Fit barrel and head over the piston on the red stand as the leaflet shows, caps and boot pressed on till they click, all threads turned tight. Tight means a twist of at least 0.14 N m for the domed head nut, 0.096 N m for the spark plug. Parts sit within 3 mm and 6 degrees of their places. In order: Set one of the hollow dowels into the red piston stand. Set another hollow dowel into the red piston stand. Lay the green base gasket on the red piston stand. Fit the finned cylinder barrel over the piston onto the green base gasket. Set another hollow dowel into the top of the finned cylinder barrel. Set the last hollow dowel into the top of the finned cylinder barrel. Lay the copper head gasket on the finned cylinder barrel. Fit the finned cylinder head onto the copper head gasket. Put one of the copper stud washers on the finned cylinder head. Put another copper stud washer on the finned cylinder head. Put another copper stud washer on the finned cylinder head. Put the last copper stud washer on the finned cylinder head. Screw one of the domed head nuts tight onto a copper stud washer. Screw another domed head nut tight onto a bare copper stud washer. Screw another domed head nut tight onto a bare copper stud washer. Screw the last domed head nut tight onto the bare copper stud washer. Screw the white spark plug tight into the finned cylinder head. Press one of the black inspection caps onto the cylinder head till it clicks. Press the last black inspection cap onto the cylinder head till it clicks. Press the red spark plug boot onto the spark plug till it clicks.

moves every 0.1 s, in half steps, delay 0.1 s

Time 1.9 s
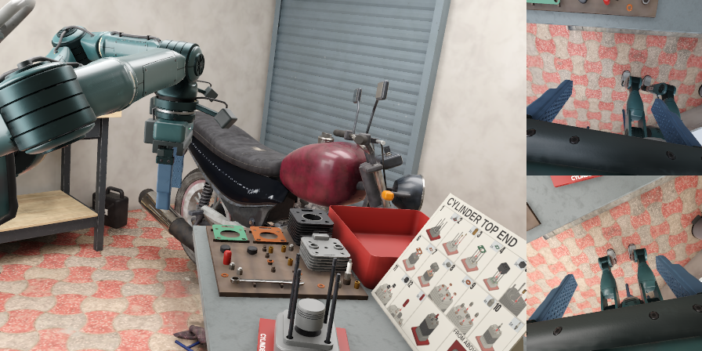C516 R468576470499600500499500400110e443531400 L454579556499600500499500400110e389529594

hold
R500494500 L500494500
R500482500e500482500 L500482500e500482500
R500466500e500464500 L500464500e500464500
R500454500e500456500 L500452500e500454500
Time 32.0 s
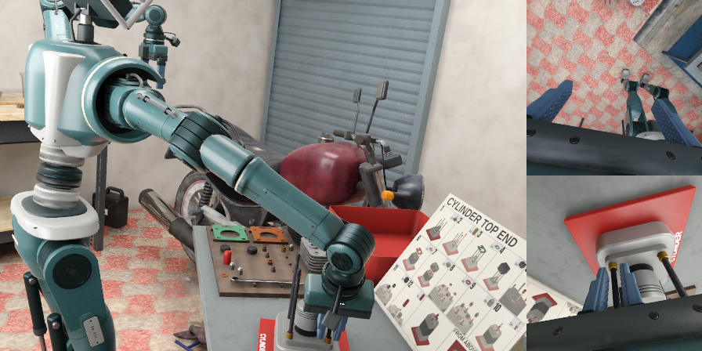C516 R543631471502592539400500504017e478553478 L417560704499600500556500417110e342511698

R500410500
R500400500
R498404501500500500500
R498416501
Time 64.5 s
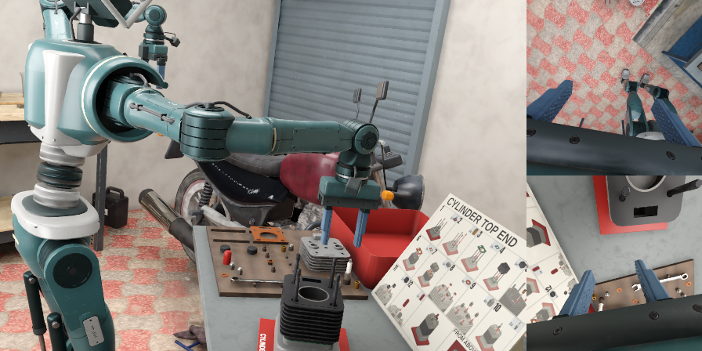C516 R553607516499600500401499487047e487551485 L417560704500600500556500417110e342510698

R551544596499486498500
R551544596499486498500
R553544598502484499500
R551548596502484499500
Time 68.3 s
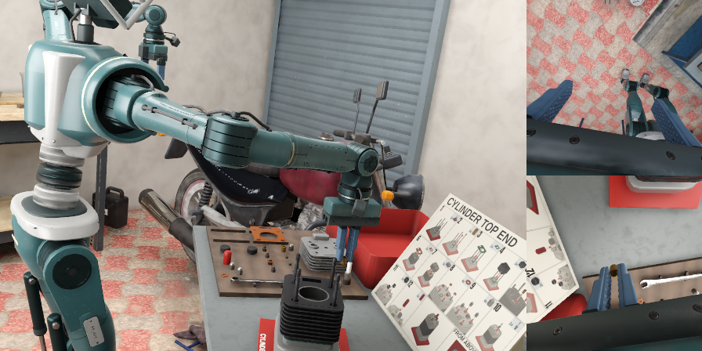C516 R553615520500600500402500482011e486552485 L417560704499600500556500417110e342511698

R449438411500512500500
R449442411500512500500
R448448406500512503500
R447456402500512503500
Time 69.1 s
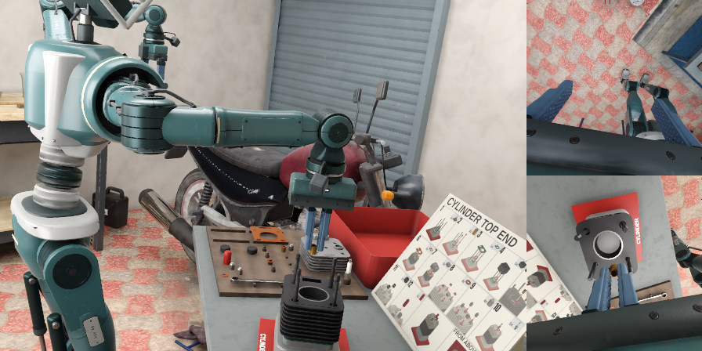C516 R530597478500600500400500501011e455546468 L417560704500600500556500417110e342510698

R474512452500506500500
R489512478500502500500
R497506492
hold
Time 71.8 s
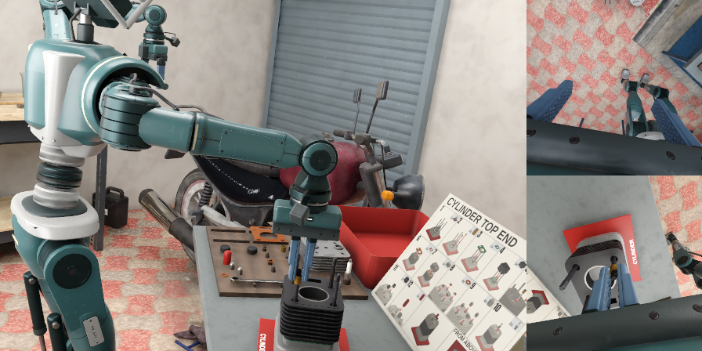C516 R526610472500600500400500504011e452545467 L417560704499600500556500417110e342511698

R502528499
R500512500
R500504500
hold
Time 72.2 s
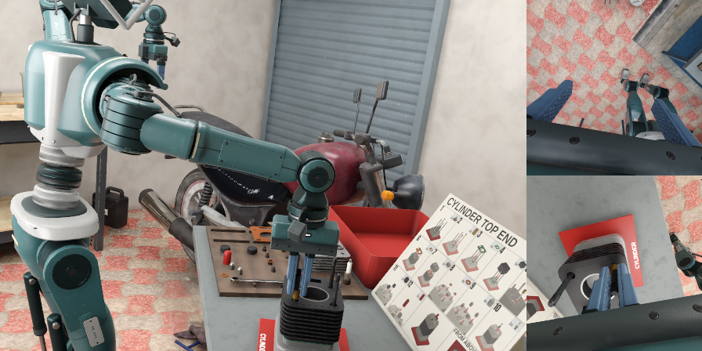C516 R526614472500600500400500504011e452546467 L417560704500600500556500417110e342511698

hold
R498502501504500499500
R498506501507500500500
R500506500
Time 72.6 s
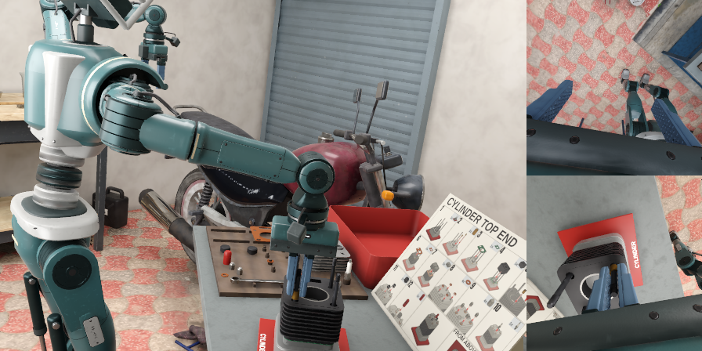C516 R526614472500600503400500504011e452546467 L417560704500600500556500417110e342511698

R501504502
R500502500
R500502500497500500500
R500504500496500501500
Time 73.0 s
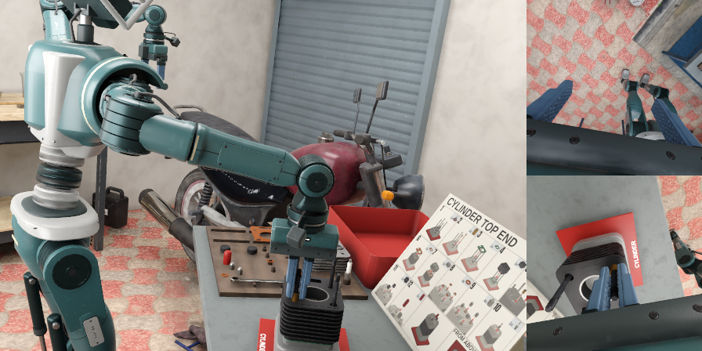C516 R526615472500600502400500504011e452546467 L417560704500600500556500417110e342511698

R500504500496500501500
R500504500497500500500
R500506500
hold
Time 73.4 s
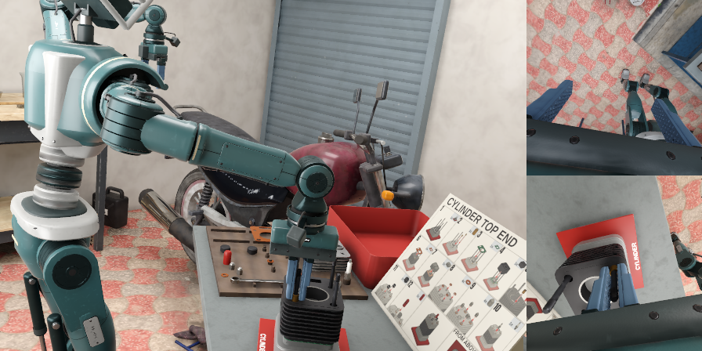C516 R526616472500600500400500504011e452546467 L417560704500600500556500417110e342511698

hold
hold
R500500500500500500510
hold
hold
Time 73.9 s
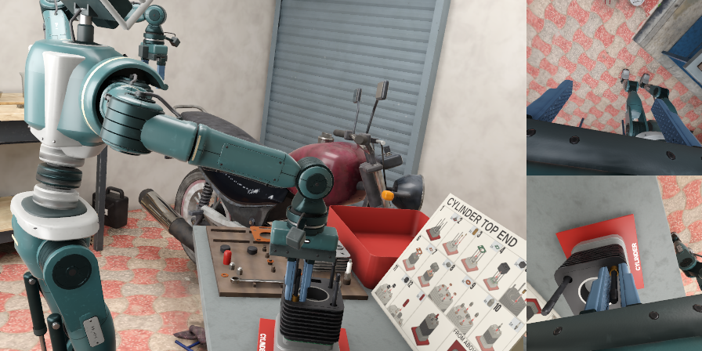C516 R526616472500600500400500504021e452546467 L417560704500600500556500417110e342511698

hold
R500490500
R500470500
R499444508500498500500
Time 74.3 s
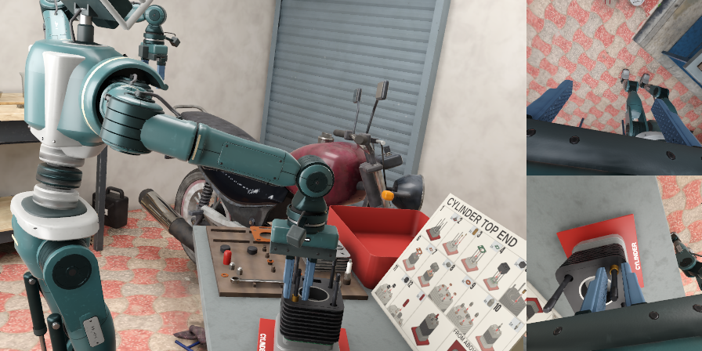C516 R526615472500600500400500504021e452546467 L417560704499600500556500417110e342511698

R499418523500496500500e494496499
R503422550500484500500e503502500
R504454586500464500500e521504505
R505490611498452501500e530502507
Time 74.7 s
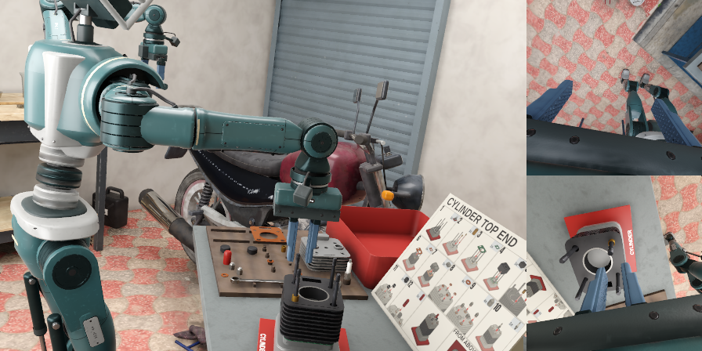C516 R527599483500600500401500490021e453545467 L417560704500600500556500417110e342511698

R504510616498452501500e537504510
R504522616500454500500e545504514
R503532615503454500500e549510516
R503538612501454502500
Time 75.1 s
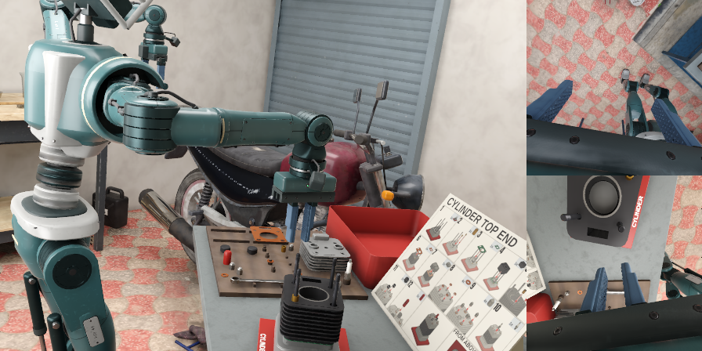C516 R527603509500600500411500455021e462547470 L417560704499600500556500417110e342511698

R505540611500456500500
R505542611500456500500
R504540609502456499500
R505542611502456499500
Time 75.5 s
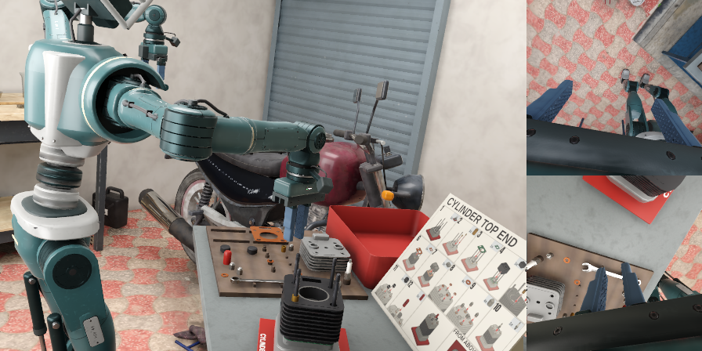C516 R528612533500600500431500428021e477549478 L417560704499600500556500417110e342511698

R504542609500456500500
R505542611500456500500
R505542611500456500500
R504540609500456500500
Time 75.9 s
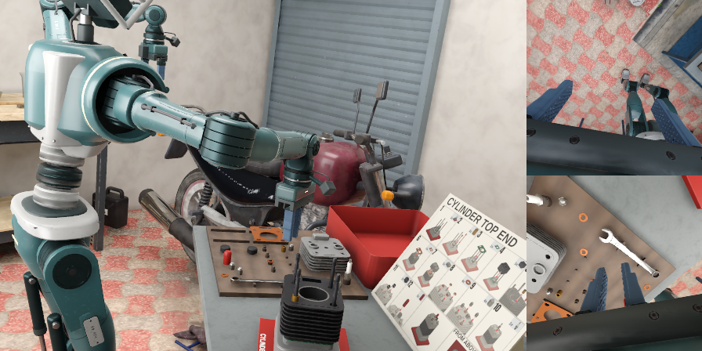C516 R528622558500600499459499409021e493555492 L417560704499600500556500417110e342511698

R505540608500456500500e559524586
R504540609502456499500e551522589
R505540611502456499500e545524594
R504542606500456500500
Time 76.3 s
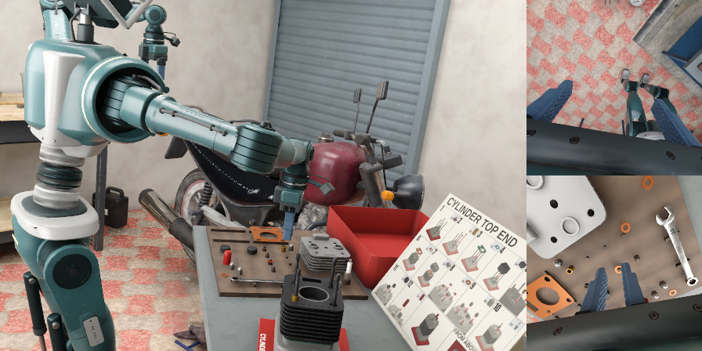C516 R529631582500600499492499400021e505561512 L417560704500600500556500417110e342510698

R505538598500458500500
R503534578500466500500
R501526549502482499500
R499516523
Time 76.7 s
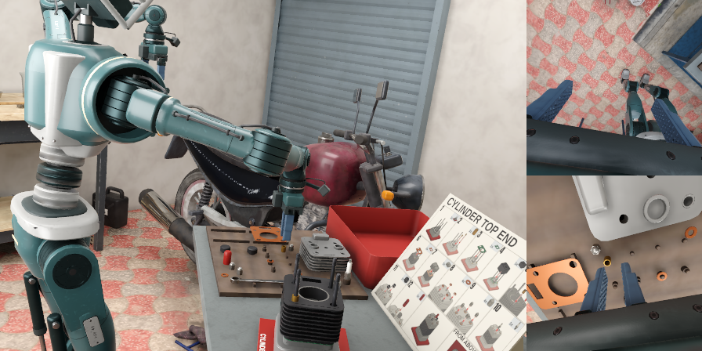C516 R529639599500600499516499401021e509566529 L417560704499600500556500417110e342511698

hold
R500502500500500500500
hold
hold
R502514499
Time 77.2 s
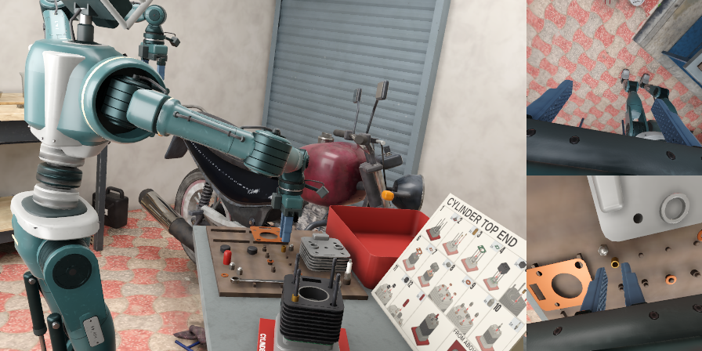C516 R529640600500600500517500401021e509566530 L417560704500600500556500417110e342511698

R503528498
R502532499
R500526500
R500516500
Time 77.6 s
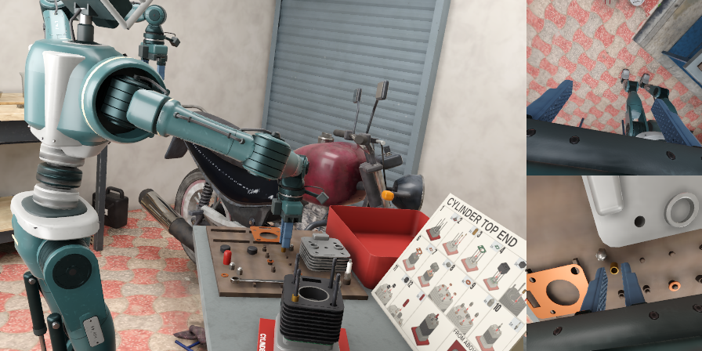C516 R530645600500600500516500401021e508569531 L417560704499600500556500417110e342511698

hold
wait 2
R500500500500500500479
hold
hold
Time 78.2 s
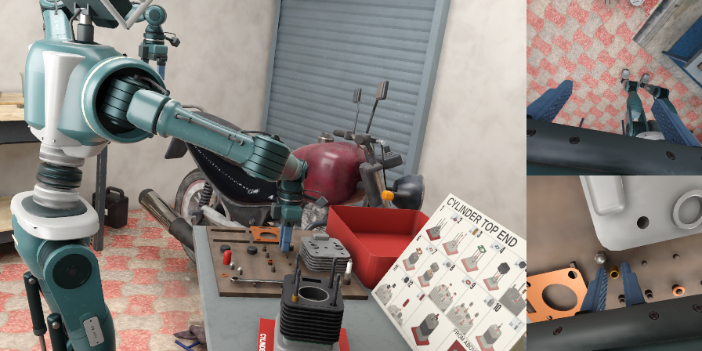C516 R530646600500600500517500401015e508569531 L417560704500600500556500417110e342511698

hold
hold
hold
R499490498
R499472496
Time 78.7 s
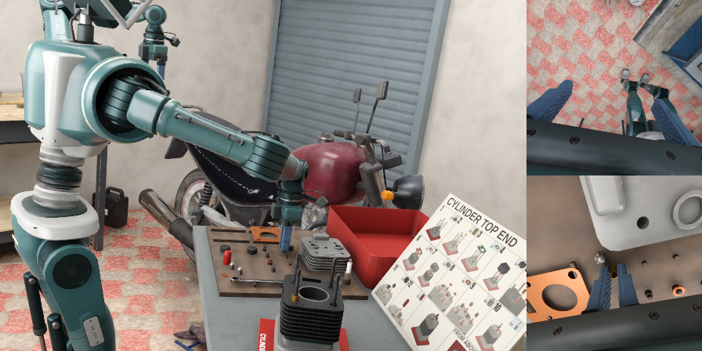C516 R530646600500600500517500401011e508569531 L417560704500600500556500417110e342511698

R502456476500510500500
R506446441500524500500
R510444413500534500500
R509448398501540502500
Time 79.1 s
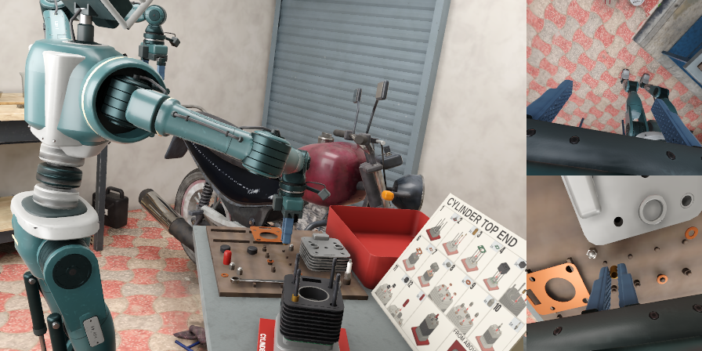C516 R530638594500600500508500400011e508565524 L417560704500600500556500417110e342511698

R508454397501542502500
R510456396500542500500
R510456396498542501500
R510458393498542501500
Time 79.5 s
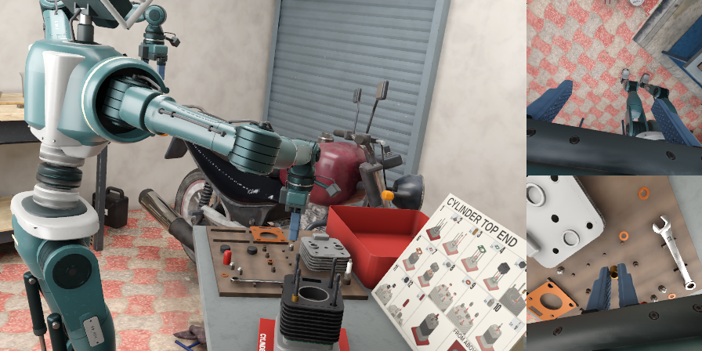C516 R533626568500600501473501404011e498557499 L417560704500600500556500417110e342511698

R510458393500542500500
R510458396500542500500
R509460394498542501500
R509460394498542501500
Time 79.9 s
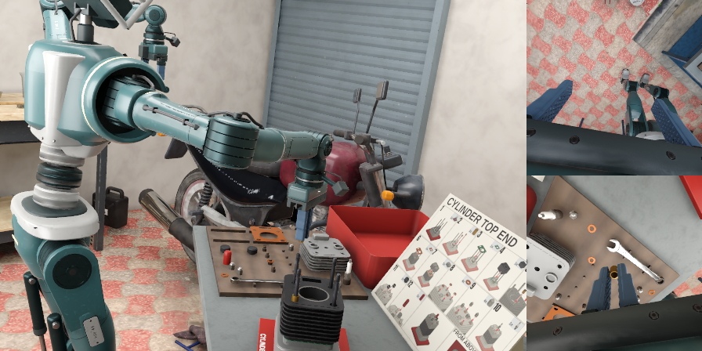C516 R535617548500600500447500415011e489553488 L417560704500600500556500417110e342511698

R510458393500542500500
R511458394500542500500
R511460394500542500500
R510460393500542500500
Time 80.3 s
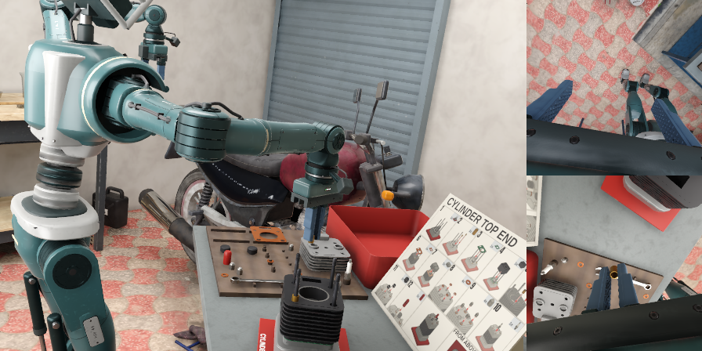C516 R538607521500600500420500440011e475548476 L417560704500600500556500417110e342511698

R509462394498542501500e465498476
R510464393498544501500e471502484
R512470392500544500500e477500489
R511478390500542500500e484496492
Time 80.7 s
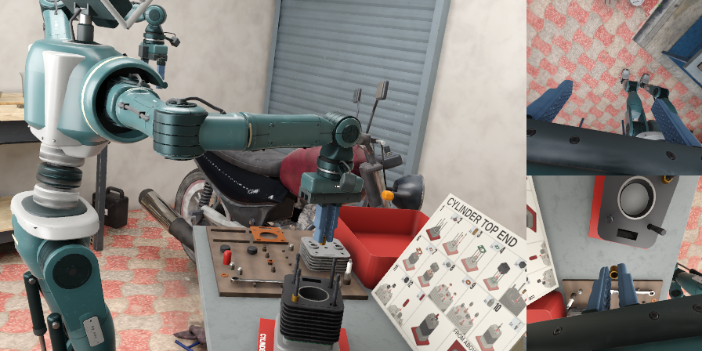C516 R540599498500600500405500469011e469548473 L417560704500600500556500417110e342511698

R510488393497542500500e488502494
R511498400497544500500e497500500
R507508422500534500500
R504514452500516500500
